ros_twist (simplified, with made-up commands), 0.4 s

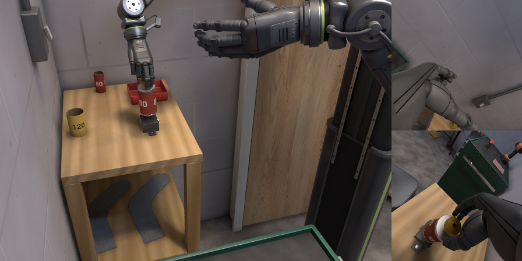R 414 -396 1024, -2 -12 -99, 19 97 -12, 41, tips 12 13 105, 20 66 105, 5 66 105, -8 33 55, -18 33 50. L 478 56 1325, 17 -98 2, -95 -16 28, 81, tips 13 10 103, 18 -89 104, 3 -89 105, -11 -90 102, -24 -88 86. Base. Camera 811 509 1474, -45 -71 -54, -85 53 0

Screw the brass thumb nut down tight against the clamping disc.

right_twist: {linear: {x: -0.002, y: 0.001, z: 0.002}, angular: {x: -0.02, y: 0.00, z: 1.82}}
right_gripper: {position: 0.041}
right_thumb: {thumb_x: 0.000, thumb_y: 0.000, thumb_z: 0.000}
right_index: {index_x: 0.000, index_y: 0.000, index_z: 0.000}
right_middle: {middle_x: 0.000, middle_y: 0.000, middle_z: 0.000}
right_ring: {ring_x: 0.000, ring_y: 0.003, ring_z: 0.002}
right_little: {little_x: 0.000, little_y: 0.000, little_z: 0.000}
left_twist: {linear: {x: 0.000, y: 0.000, z: 0.000}, angular: {x: 0.00, y: 0.00, z: 0.00}}
left_gripper: {position: 0.081}
left_thumb: {thumb_x: 0.000, thumb_y: 0.000, thumb_z: 0.000}
left_index: {index_x: 0.000, index_y: 0.000, index_z: 0.000}
left_middle: {middle_x: 0.000, middle_y: 0.000, middle_z: 0.000}
left_ring: {ring_x: 0.000, ring_y: 0.000, ring_z: 0.000}
left_little: {little_x: 0.000, little_y: 0.000, little_z: 0.000}
cmd_vel: {linear: {x: 0.000, y: 0.000}, angular: {z: 0.000}}
